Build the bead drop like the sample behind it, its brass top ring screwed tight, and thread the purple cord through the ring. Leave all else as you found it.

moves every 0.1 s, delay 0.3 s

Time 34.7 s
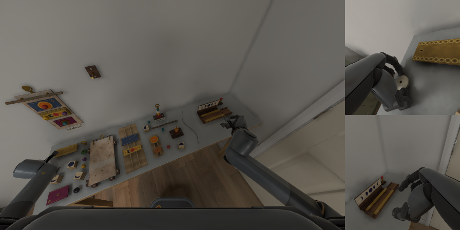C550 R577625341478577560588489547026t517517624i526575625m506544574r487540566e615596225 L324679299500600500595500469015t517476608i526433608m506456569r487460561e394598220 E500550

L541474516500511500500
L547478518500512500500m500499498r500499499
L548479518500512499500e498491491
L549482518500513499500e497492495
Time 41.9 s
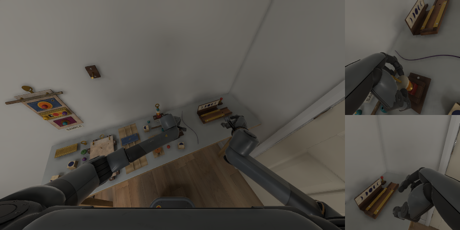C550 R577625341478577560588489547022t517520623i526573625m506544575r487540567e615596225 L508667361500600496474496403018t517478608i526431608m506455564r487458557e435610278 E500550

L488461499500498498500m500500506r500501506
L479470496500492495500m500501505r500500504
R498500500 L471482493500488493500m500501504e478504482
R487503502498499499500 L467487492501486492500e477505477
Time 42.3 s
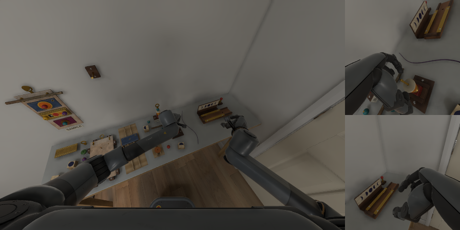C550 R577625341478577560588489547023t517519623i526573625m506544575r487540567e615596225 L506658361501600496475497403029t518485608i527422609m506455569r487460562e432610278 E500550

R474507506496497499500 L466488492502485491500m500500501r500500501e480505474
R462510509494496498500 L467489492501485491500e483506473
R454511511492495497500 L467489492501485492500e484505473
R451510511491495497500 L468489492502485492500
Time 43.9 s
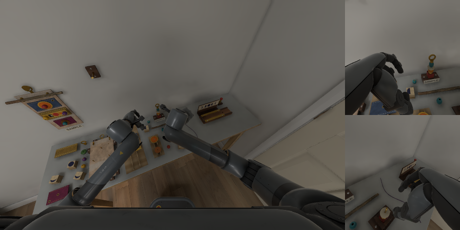C550 R512635354481595523573498569023t517519623i526573625m506544575r487540567e575611275 L456632348534588533558508419029t518485608i527422609m506456575r487460567e413616234 E500550

R468541507495496498500e469495507 L472491491506485496500
R471543507496497498500e468494505 L479493493505488497500
R473540506497498498500e467493504 L486495496503492498500
R479532504497498499500e473492503 L493497498502496499500
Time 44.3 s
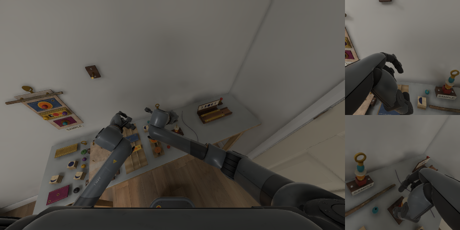C550 R495648358485598513568501573023t517519623i526573625m506544575r487540567e559609282 L443627345531581550576510436029t518485608i527422609m506456575r487460567e417616222 E500550

R486522503498498500500e483492504
R494511502e493495503
hold
hold
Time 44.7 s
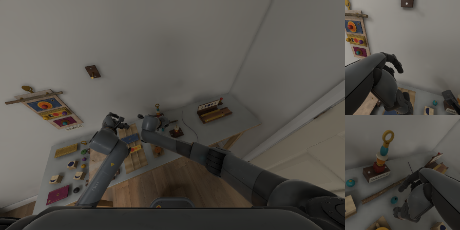C550 R483664360488599507565503576023t517519623i526573625m506544575r487540567e545605284 L436625343527577558584511447029t518485608i527422609m506456575r487460567e420616218 E500550

L500500500
R502501501
R510505505
R518509509
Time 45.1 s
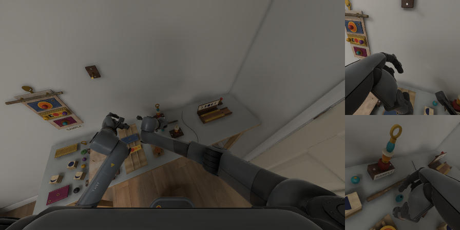C550 R482667361488599506564503576023t517519623i526573625m506544575r487540567e543604285 L436625343527576558584511447029t518485608i527422609m506456575r487460567e419616218 E500550

R517515509
R511519506
R504519502
R501516501e496497502
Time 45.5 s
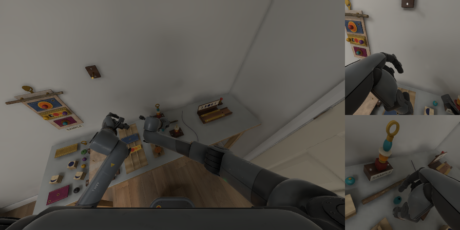C550 R486669363487599506564503576023t517519623i526573625m506544575r487540567e546604285 L436625343527576558584511447029t518485608i527422609m506456575r487460567e420616218 E500550

R500509500e498497504
R500503500
hold
hold
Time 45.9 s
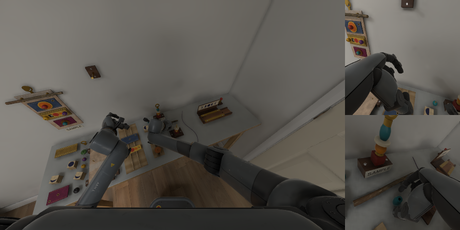C550 R489677364487599506564503576023t517519623i526573625m506544575r487540567e544604285 L436625343527577558584511447029t518485608i527422609m506456575r487460567e420616218 E500550

R498499500t500503500i500497500
R497500499t500505500i499495500e499497503
R498500499t500505500e500497504
Rt500504500i500495500
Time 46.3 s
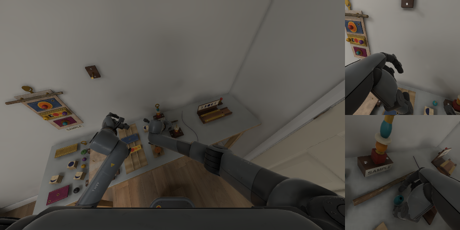C550 R488678364487599506564503576023t517519623i526573625m506544575r487540567e544604285 L436625343527577558584511447029t518485608i527422609m506456575r487460567e419616218 E500550

Rt500504500i500495500
Rt500504500i500495500
Rt500504500i500495500
Rt500504500i500495500
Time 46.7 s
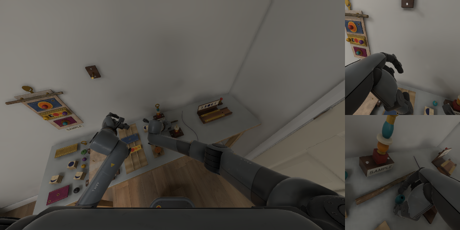C550 R488678364487599506564503576016t517524623i525568625m506544575r487540567e544603286 L436625343527577558584511447029t518485608i527422609m506456575r487460567e420616218 E500550

Rt500504500i500495500
Rt500499500i500498500
Rt501503499i500496498m500500499r500500499
Rt501508498i499492497m500500497r500500497
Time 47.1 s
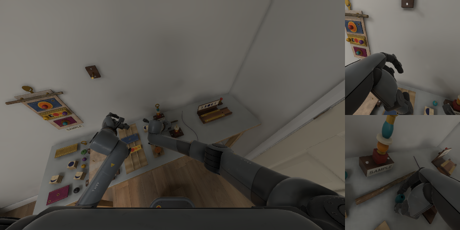C550 R488678364487599506564503576008t517528624i525562625m506544575r487540567e544603286 L436625343527577558584511447029t518485608i527422609m506456575r487460567e420616218 E500550

R500498500t501511497i499491496
R500486500i499491497m500500497r500500497
R501473500t502510498m500500497r500500497
R503461500500498500500i499491497m500500497r500500497
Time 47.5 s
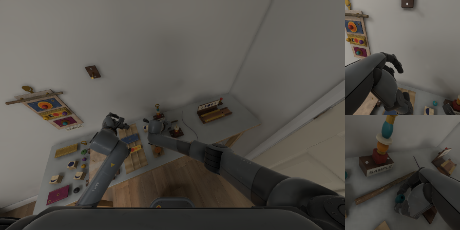C550 R488678364487599506564503576007t517528623i525560625m506544574r487540566e544603286 L436625343527577558584511447029t518485608i527422609m506456575r487460567e420616218 E500550

R506454499500496500500m500500497r500500497
R510449499500494500500m500500497r500500497e529496508
R515449499500491500500e532494509
R520453500500486500500m500500497r500501497e537494506
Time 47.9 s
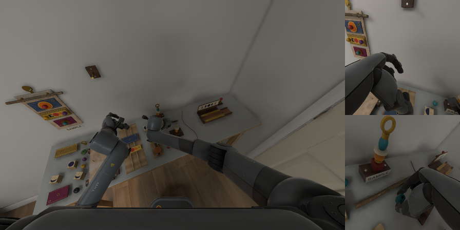C550 R488668364487599506564503577006t516530623i525560624m506544570r487541562e549603287 L436625343527576558584511447029t518485608i527422609m506456575r487460567e420616218 E500550

R525461499500483499500e541493502
R528473499500481499500t503509498m500500497
R529484499500481500500m500501498r500501499
R529494499499481500500
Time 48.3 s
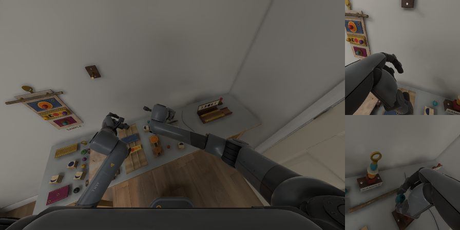C550 R494647364486599505552503585006t516530623i525560624m506544567r487541559e564601290 L436625343527576558584511447029t518485608i527422609m506456575r487460567e420616218 E500550

R528499499499481500500
R528502499500480500500
R528504499500480500500e536488488
R528510499500481500500e533487488
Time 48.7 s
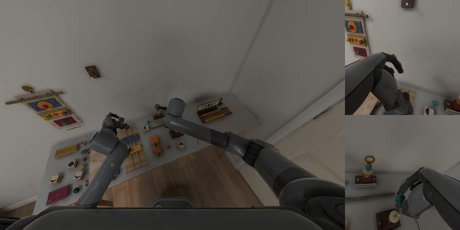C550 R506639363486599501527503596006t516530623i525560624m506545564r487542557e581599287 L436625343527576558584511447029t518485608i527422609m506456575r487460567e419616218 E500550

R527514499500482500500e528488488
R521515499500486500500
R514512500500491500500
R507507500500495500500
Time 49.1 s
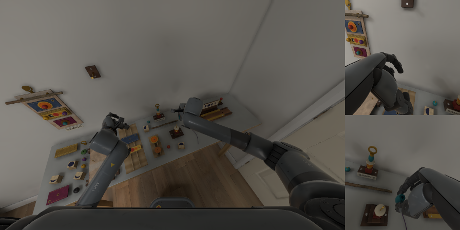C550 R518641363487599496498503600006t516530623i525560624m506545564r487542557e597594282 L436625343527576558584511447029t518485608i527422609m506456575r487460567e419616218 E500550

hold
R500501500
hold
R499500499
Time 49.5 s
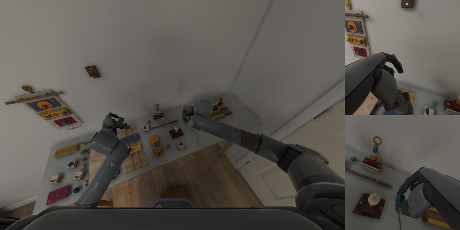C550 R525646362487599494482503598006t516530623i525560624m506545564r487542557e602591279 L436625343527577558584511447029t518485608i527422609m506456575r487460567e419616218 E500550

R491501497
R481502496
R475502495
R474503495
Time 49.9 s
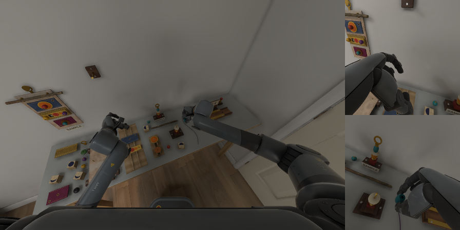C550 R525646362487599494482503598006t516530623i525560624m506545564r487542557e602591279 L436625343527577558584511447029t518485608i527422609m506456575r487460567e419616218 E500550

R479505495
R485507496t503510497r500501499
R492509498
R498510500
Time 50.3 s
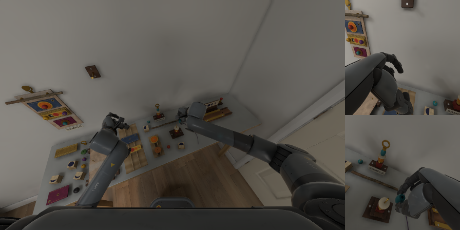C550 R516647360487599494482503598006t516530623i525560624m506545564r487542557e597595281 L436625343527577558584511447029t518485608i527422609m506456575r487460567e420616218 E500550

R500509500
R500508500
R500505500
hold
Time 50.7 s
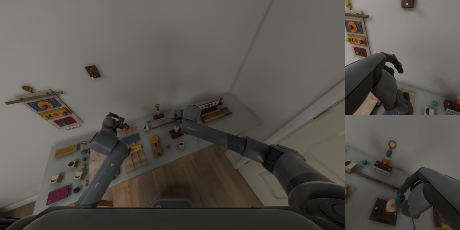C550 R512651359487599494482503598006t516530623i525560624m506545564r486543556e594597281 L436625343527577558584511447029t518485608i527422609m506456575r487460567e420616218 E500550

hold
R500507500
R500514500e498502499
R500516500e498502499
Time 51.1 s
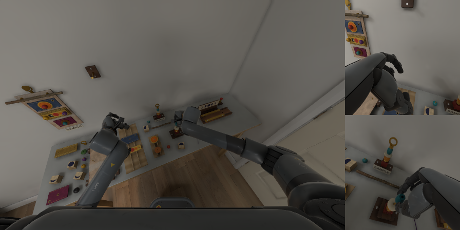C550 R512653359487599494482503598006t516530623i525560624m506545564r486543556e593598281 L436625343527577558584511447029t518485608i527422609m506456575r487460567e420616218 E500550

R500512500
R500507499
hold
R500500500
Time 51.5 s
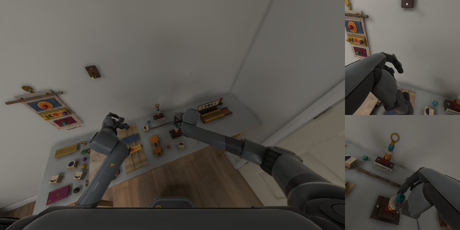C550 R512658359487599494482503598006t516530623i525560624m506545564r486543556e592599281 L436625343527577558584511447029t518485608i527422609m506456575r487460567e420616218 E500550

hold
hold
Lt500501503i500497505
Lt500508511i501488513
